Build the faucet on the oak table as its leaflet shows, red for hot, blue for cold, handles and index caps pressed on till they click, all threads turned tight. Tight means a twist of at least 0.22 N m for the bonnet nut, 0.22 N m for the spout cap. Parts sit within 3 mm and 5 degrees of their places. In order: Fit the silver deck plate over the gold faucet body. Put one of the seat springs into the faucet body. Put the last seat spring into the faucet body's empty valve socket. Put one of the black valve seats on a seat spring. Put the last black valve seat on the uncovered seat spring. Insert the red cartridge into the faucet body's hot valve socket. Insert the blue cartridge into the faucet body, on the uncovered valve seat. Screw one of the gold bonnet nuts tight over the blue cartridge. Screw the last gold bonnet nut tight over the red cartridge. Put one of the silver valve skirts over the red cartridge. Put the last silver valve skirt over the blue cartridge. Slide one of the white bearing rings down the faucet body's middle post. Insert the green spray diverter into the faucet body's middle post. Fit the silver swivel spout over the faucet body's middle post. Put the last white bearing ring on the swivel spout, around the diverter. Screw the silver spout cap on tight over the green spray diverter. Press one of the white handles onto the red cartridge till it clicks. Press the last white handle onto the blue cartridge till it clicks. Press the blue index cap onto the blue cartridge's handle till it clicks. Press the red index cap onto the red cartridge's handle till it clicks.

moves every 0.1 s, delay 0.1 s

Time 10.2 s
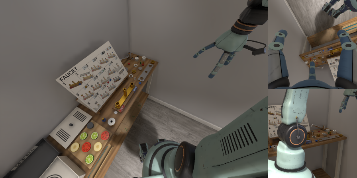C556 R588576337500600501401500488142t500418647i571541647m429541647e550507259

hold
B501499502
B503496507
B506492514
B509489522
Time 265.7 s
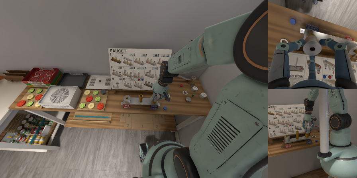C556 R531640328494600499404494527046t500469646i527515646m473515646e542512272

R500510500
R500507500
R500506500
R500504500
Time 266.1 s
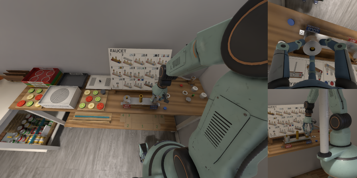C556 R531645328494600499404494527046t500469646i527515646m473515646e542513276

hold
hold
R500508500
R500515500
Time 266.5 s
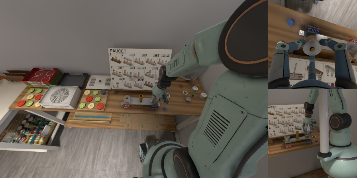C556 R531646328493600499404494527046t500469646i527515646m473515646e542514277

R500512500
R500504500
hold
hold
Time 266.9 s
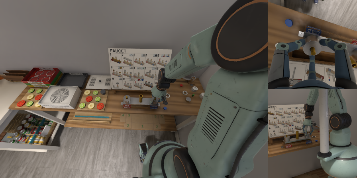C556 R531650328493600499404494527046t500469646i527515646m473515646e541515281

Rt500506498i493495497m507496498
Rt500501500i499500500m501500500
Rt500498500i502501500m498501500
Rt500496500i503502500m496502500
Rt500494500i505503500m494503500
Rt500495500i505503500m495503500
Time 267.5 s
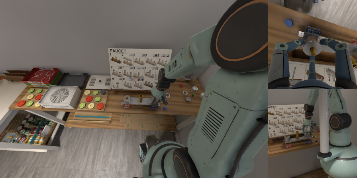C556 R531650328493600499404494527053t500465646i529517646m470516646e541516281

hold
hold
Rm500501500
R500499500
R500497500
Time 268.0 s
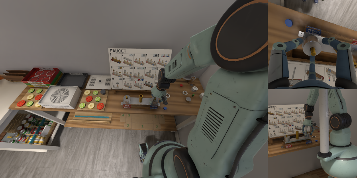C556 R531650328493600499404494527062t500461646i534519646m466519646e541516281

R500495500
R500489500
R500480500
R500477500
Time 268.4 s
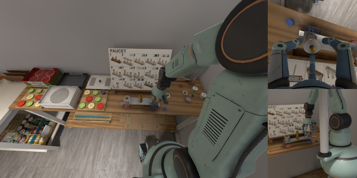C556 R531646328493600499404494527062t500461646i534519646m466519646e541514279

R500481500
R500488500
R500495500
hold
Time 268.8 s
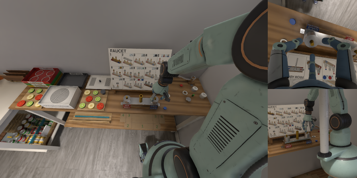C556 R532639328494600499404494527062t500461646i534519646m466519646e542511272

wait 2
Rt500498501i502501501m498501501
Rt500487503i511506503m489506503
Rt500474504i524514503m476514503
Rt500464500i531518500m468518500
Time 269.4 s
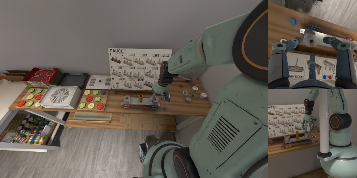C556 R532639328494600499404494527077t500453649i540523648m460523649e542511272

Ri527515497m473515497
Rt500482496
Rm494504498
hold
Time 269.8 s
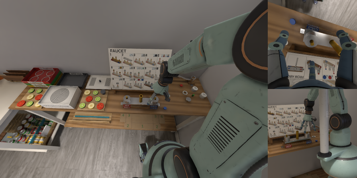C556 R532639328494600499404494527142t500420647i570540647m430540647e542511272

Rt500499500
hold
R503500500500501500500t500513500i489494500m510494500
R510501500500503500500
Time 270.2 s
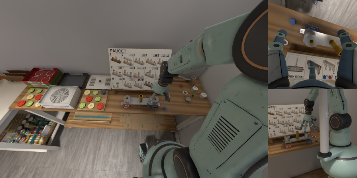C556 R532639328494600499404494527142t500418647i571540647m430541647e542511272

R521501499499506500500t500511499i490495499m509495499
R534502498499509499500t500507499i491495499m508495499
R543504500500512498500t500506500i490494500m509495500
R547507504500513498500t500505500i489494500m510494500
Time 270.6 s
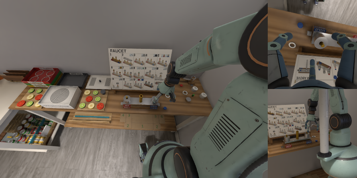C556 R543640328494600499407495538115t500434646i556532646m443533647e545511272

R548510510499512498500t500506500i489494500m510494500
R548514516499511498500t500507500i489494500m510494500
R547517520500511498500t500508500i489494499m510494500
R546518522500511498500t500508500i489494495m510494497
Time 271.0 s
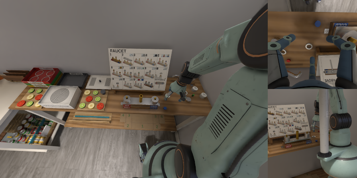C556 R564645333495600499416497554091t500441646i543525646m455526647e551514279

R545518523500510498500t500509500i490494491m510494493
R545519523500510498500t500509500i490494488m510494489
R544521524500511498500t500511497i496498494m505497494
R543522525501511498500t500512492i497498495m504498494
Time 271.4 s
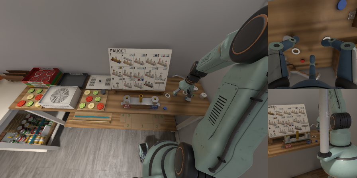C556 R583653343497600499425498566063t500452646i529517636m468518638e561523291

R540522524501511498500t500512489m503498496
R536521523500510498500t500509493i498499499m502499499
R528518519500508498500t500508499i492496496m509495496
R519512513501506498500t500500501i501500500m501500499
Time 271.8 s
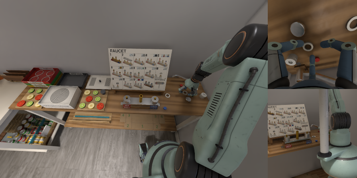C556 R600662353499600499436500577049t500467636i527516633m471516635e572535301

R511506507501503499500t500501497i501500500
Rt500499496i504502502
Rm498501500
hold
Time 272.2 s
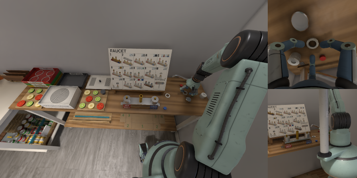C556 R604665356500600500440500580048t500468634i527516633m473516633e575539304

hold
R500505500
R500510500
R499514500500501500500
R499516500
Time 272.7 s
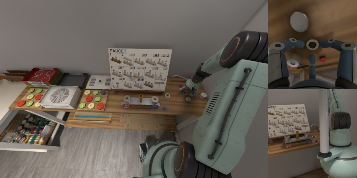C556 R604667356500600500440500580048t500468634i528516633m472516633e575540305

R500513500
R500507500
R500503500
hold
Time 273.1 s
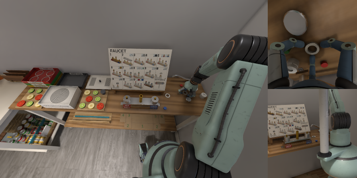C556 R604672356500600500440500580048t500468633i528516633m472516633e576543307

hold
Rt500505499i496498499m504497500
hold
Ri495497500m504497500
Rt500507500i496498500m504498500
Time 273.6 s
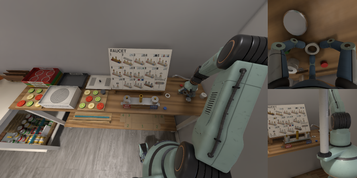C556 R604672356500600500440500580042t500471633i525515632m474515632e576543307

Ri496498500m504498500
Rt500502500i496498500m504498500
Ri498498499m502499499
Rt500502498i495497497m504497497
R500500499i496497497
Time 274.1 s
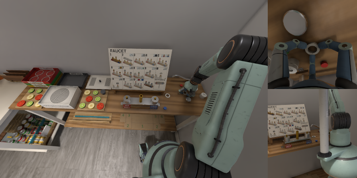C556 R604672356500600500440500580035t500475633i522513633m478513632e576543307

R500496499m504498498
R500493500
R500493500
R500495500
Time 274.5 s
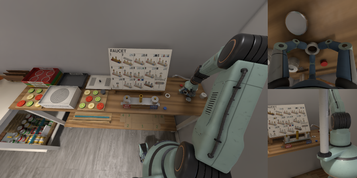C556 R604670356500600500440500580034t500475632i522513632m478513632e576542306

hold
hold
hold
R498496499
R494491498500501500500
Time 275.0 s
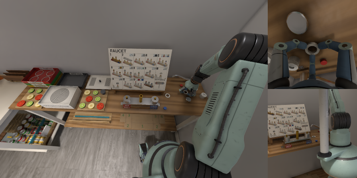C556 R604669355500600500440500580034t500475632i522513632m478513632e576542306

R485483494500503499500
R476477489500505499500
R467472485500507500500
R462471483500508501500
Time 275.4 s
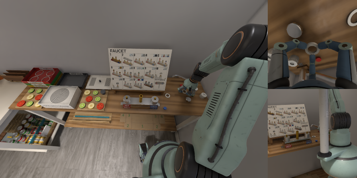C556 R596661352501600500445500583034t500475632i522513632m478513632e571535302

R460471483500508501500
R457472483499508500500
R455476486499508500500i497498499m503498499
R453480489499509501500
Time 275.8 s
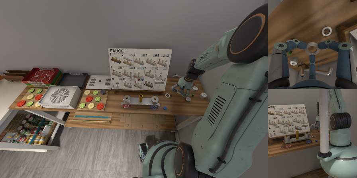C556 R578649344501600500456500590034t500475632i522513632m478513632e559523291

R450484492499509501500
R449486493500509500500
R448487493500509500500
R448487493500508501500
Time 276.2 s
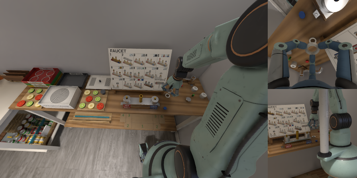C556 R556642340501600501468500595034t500475632i522513632m478513632e549516282

R448488494500508501500
R448490493499509501500
R447493491499510501500
R448496490500511501500
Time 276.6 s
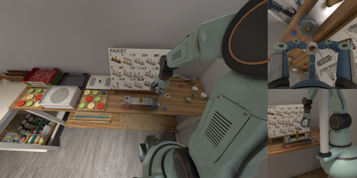C556 R533637337501600500481500598034t500475632i522513632m478513632e542513276

R452499489500510501500
R457500490500509501500
R469501493500507501500
R481501496500504501500
